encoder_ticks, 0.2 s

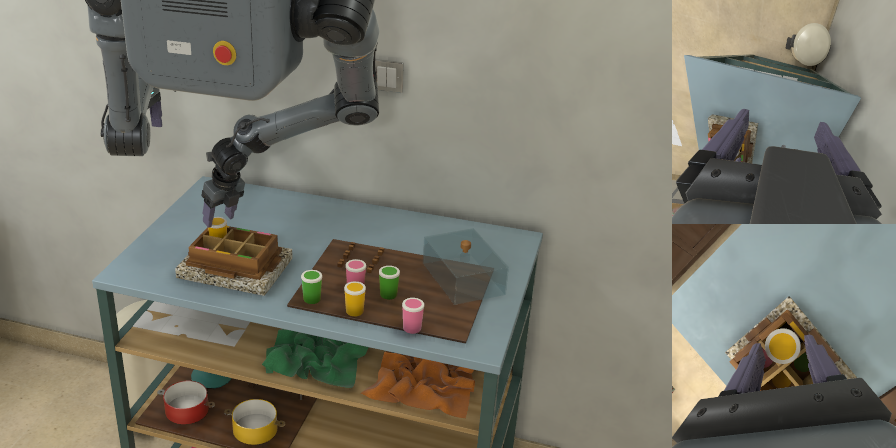R joints 40 -1 -107 75 -32 -46 -97, 253 158 130, 17 29 -94, 86 -51 0, 56. L joints -2 3 22 105 14 -105 57, 386 417 278, 1 -1 -100, 100 3 1, 94. Torso joints 772. Base. Camera -1598 -791 1288, 82 28 -50, 32 -95 0
2500,2033,836,2904,1679,1530,943,56,2031,2077,2295,3242,2206,856,2695,94,772,0,0,2048

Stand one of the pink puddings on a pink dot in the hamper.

2500,2085,841,2977,1679,1490,978,66,2031,2077,2294,3242,2206,856,2695,94,772,0,0,2048
